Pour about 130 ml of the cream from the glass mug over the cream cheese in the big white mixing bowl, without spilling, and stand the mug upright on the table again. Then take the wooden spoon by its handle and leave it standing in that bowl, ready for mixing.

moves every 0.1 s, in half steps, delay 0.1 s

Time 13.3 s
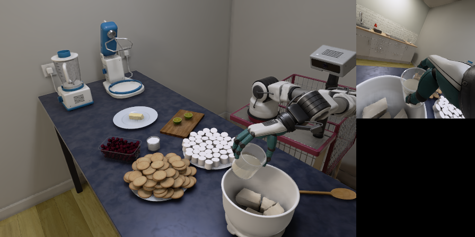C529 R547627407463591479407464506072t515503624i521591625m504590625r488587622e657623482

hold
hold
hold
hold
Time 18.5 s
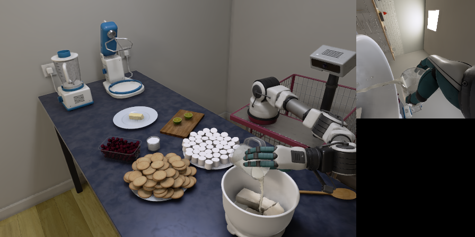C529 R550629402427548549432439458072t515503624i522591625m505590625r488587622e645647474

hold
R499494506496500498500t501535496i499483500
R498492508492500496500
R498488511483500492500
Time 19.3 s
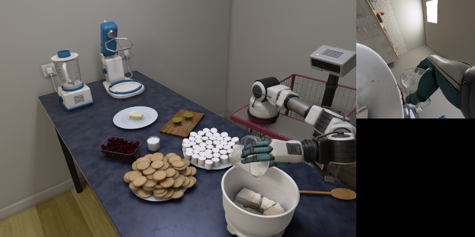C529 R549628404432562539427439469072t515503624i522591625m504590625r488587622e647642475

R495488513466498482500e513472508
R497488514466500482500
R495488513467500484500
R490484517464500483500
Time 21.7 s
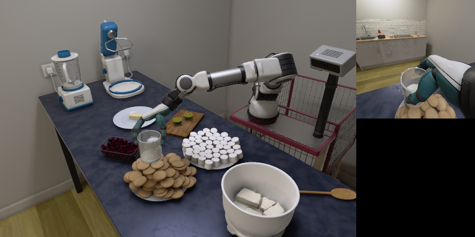C529 R464628437491582444401489500072t515503624i521591625m504590626r488587622e590587490

R402520540499494503500e397530522
R403520542500494500500e394536526
R402520540500494500500e392542533
R405524538498494501500e395548538
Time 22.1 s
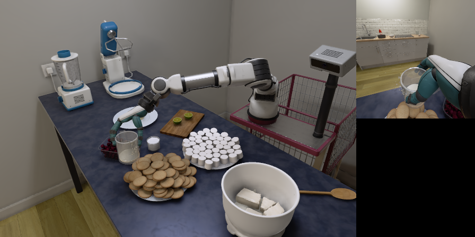C529 R443633445493582443401488495072t515503624i521591625m504590626r488587622e568593495

R405530538498494501500e394556543
R411540536500496500500e401562546
R417550535500496500500e407566549
R431562530e421566544
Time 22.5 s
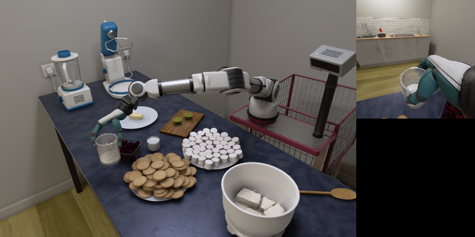C529 R423640452496582443401489491072t515503624i521591625m504590626r488587622e546604503

R450568522e442560532
R472564509e465548516
R487554506e482536505
R498536501
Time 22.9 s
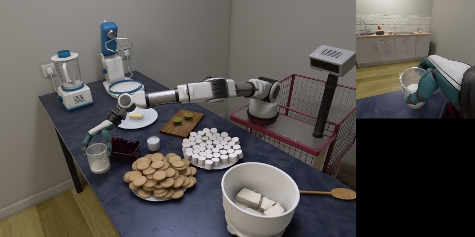C529 R410656457497582443401489490072t515503624i521591625m504590626r488587622e533616510

R501526502
R503512501
R504506502
hold
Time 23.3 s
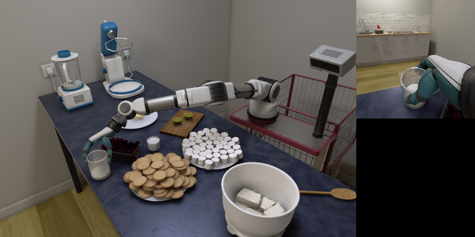C529 R409663457496582443401489490072t515503624i521591625m504590626r488587622e532619510

hold
hold
hold
hold
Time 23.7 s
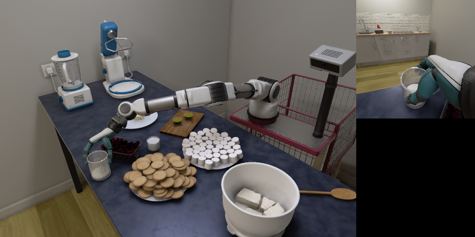C529 R409663458496582443401489490072t515503624i521591625m504590626r488587622e532619510

R506494498
R507494495
hold
hold
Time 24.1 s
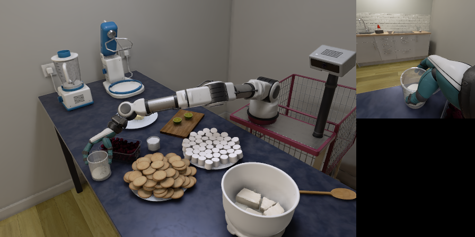C529 R410663457496582443401489490072t515503624i521591625m504590626r488587622e533619509

Rt504532497
R504494502t502516500i499492501m500496500
Rt500499500i500501500m500501500
R504494502t499498500i500502500m500503500r500503500
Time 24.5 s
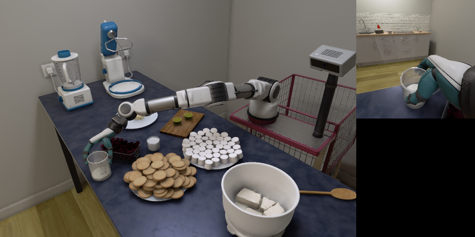C529 R410663457496582443401489490073t515503624i521591625m504590626r488587622e533619509

R503494505t500497500i500504500m500505500r500505500
R504488509t500490499i500510500m500511500r500514500
R505478514t500486498i500514498m500513500r500516500
R506462520t500490498i500509498r500512500
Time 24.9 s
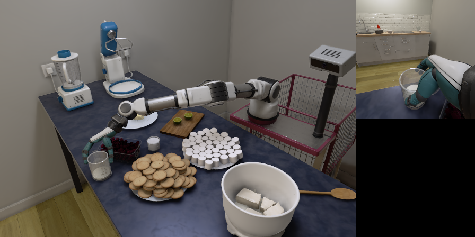C529 R410663458496582443401488490086t515497624i521598625m504597626r488594622e533618509

R506444530t500496499i500503499r500506500
R506424537
R506412537t500501501e504462517
R506414530e501470516
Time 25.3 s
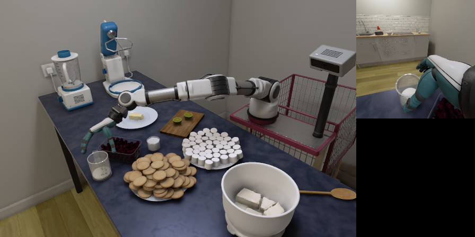C529 R410652464496582443401489490096t515487622i521607624m504606626r487607622e534611511

R505430521i500499500e499478516
R505446514
R505466507
R504482502
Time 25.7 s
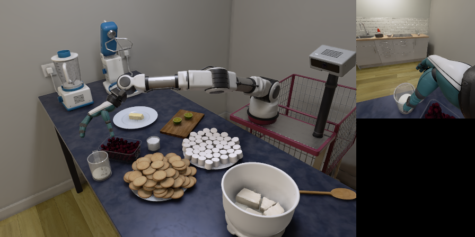C529 R411638469496582443401489490096t515488623i521605624m504606626r487607622e535605514

hold
hold
hold
hold
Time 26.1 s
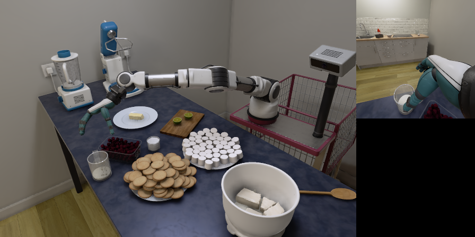C529 R411636469496582443401489490096t515488623i521606624m504606626r487607622e535605515

hold
hold
R503496501
hold
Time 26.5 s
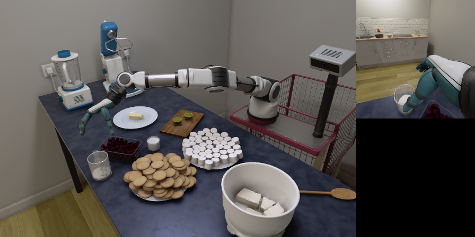C529 R411636469496582443401489490096t515488623i521606624m504606626r487607622e535605515

hold
hold
hold
hold
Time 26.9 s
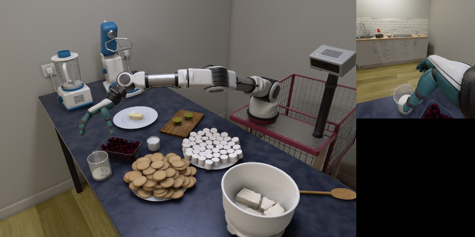C529 R411636469496582443401489490096t515488623i521606624m504606626r487607622e535605515

hold
hold
hold
hold
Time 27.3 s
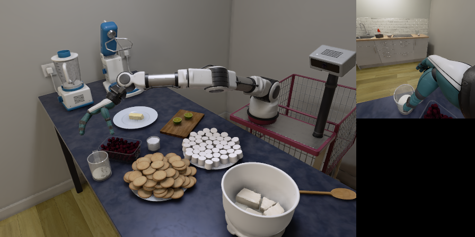C529 R411636469496582443401489490096t515488623i521606624m504606626r487607622e535605515

hold
hold
hold
hold
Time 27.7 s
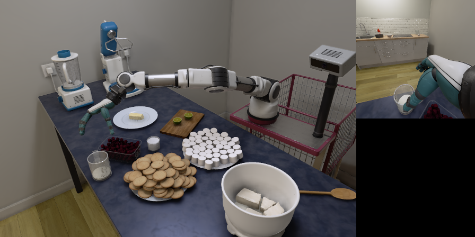C529 R411636469496582443401489490096t515488623i521606624m504606626r487607622e535605515

hold
hold
hold
hold
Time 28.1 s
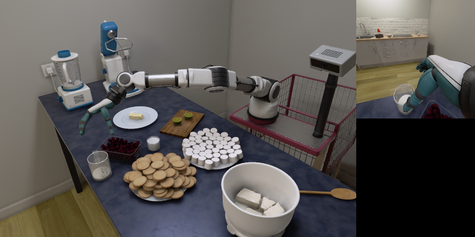C529 R411636469496582443401489490096t515488623i521606624m504606626r487607622e535605515

hold
hold
hold
hold
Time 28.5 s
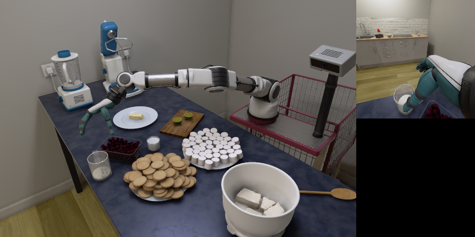C529 R411636469496582443401489490096t515488623i521606624m504606626r487607622e535605515

hold
hold
hold
hold
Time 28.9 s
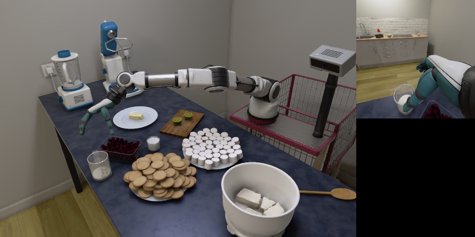C529 R411636469496582443401489490096t515488623i521606624m504606626r487607622e535605515

hold
hold
hold
hold
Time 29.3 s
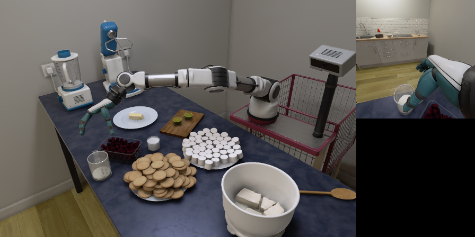C529 R411636469496582443401489490096t515488623i521606624m504606626r487607622e535605515

hold
hold
hold
hold
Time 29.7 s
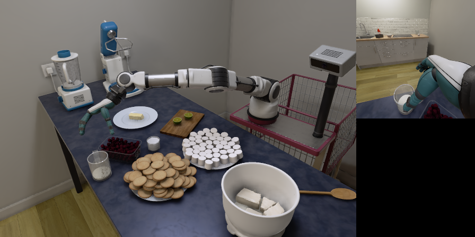C529 R411636469496582443401489490096t515488623i521606624m504606626r487607622e535605515

hold
hold
hold
hold
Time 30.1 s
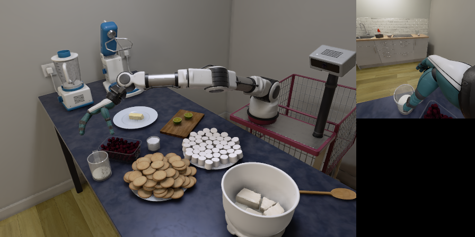C529 R411636469496582443401489490096t515488623i521606624m504606626r487607622e535605515

hold
hold
hold
hold
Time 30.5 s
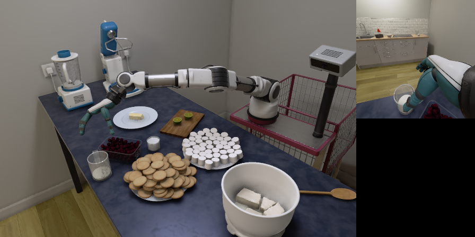C529 R411636469496582443401489490096t515488623i521606624m504606626r487607622e535605515

hold
hold
hold
hold
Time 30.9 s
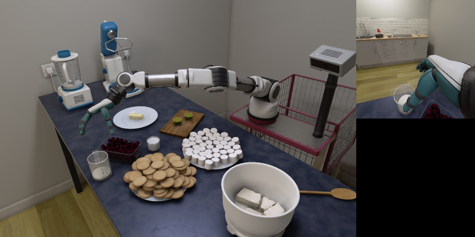C529 R411636469496582443401489490096t515488623i521606624m504606626r487607622e535605515

hold
hold
hold
hold
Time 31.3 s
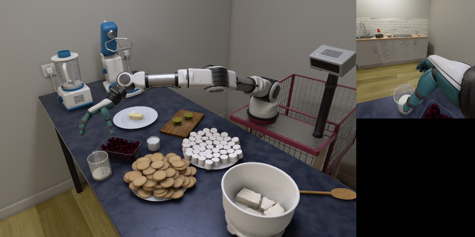C529 R411636469496582443401489490096t515488623i521606624m504606626r487607622e535605515

hold
hold
hold
hold
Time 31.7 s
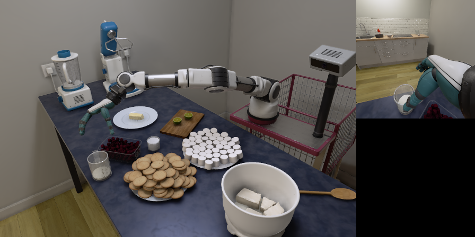C529 R411636469496582443401489490096t515488623i521606624m504606626r487607622e535605515

hold
hold
hold
hold
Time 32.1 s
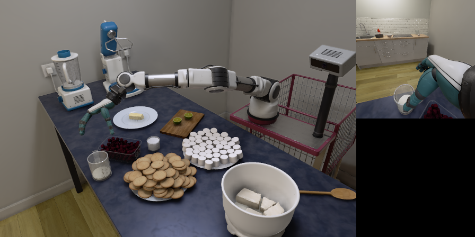C529 R411636469496582443401489490096t515488623i521606624m504606626r487607622e535605515

hold
hold
hold
hold
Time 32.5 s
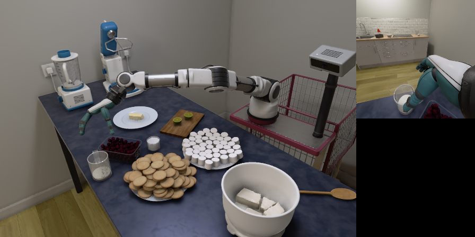C529 R411636469496582443401489490096t515488623i521606624m504606626r487607622e535605515

hold
hold
hold
hold
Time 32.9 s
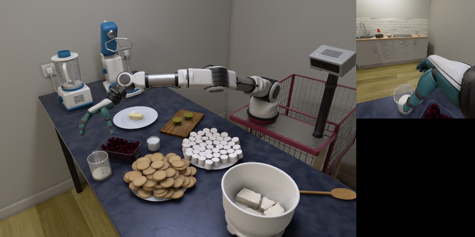C529 R411636469496582443401489490096t515488623i521606624m504606626r487607622e535605515

hold
hold
hold
hold
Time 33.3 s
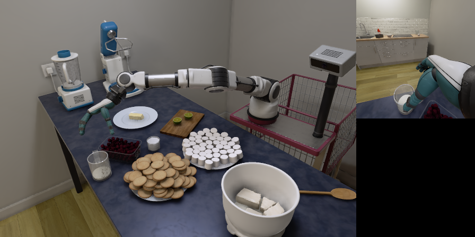C529 R411636469496582443401489490096t515488623i521606624m504606626r487607622e535605515

hold
hold
hold
hold
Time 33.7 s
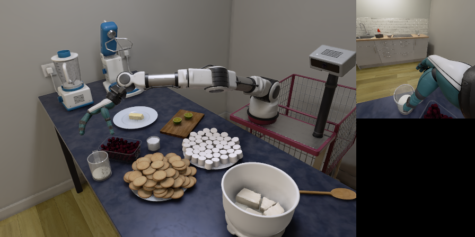C529 R411636469496582443401489490096t515488623i521606624m504606626r487607622e535605515

hold
hold
hold
hold
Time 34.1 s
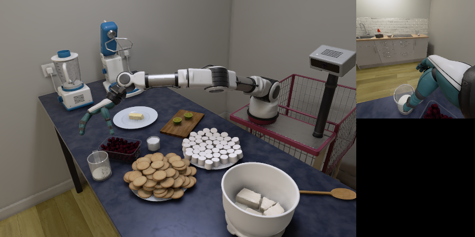C529 R411636469496582443401489490096t515488623i521606624m504606626r487607622e535605515

hold
hold
hold
hold
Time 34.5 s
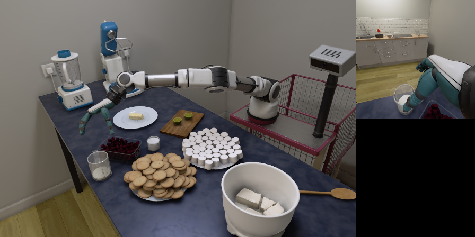C529 R411636469496582443401489490096t515488623i521606624m504606626r487607622e535605515

hold
hold
hold
hold
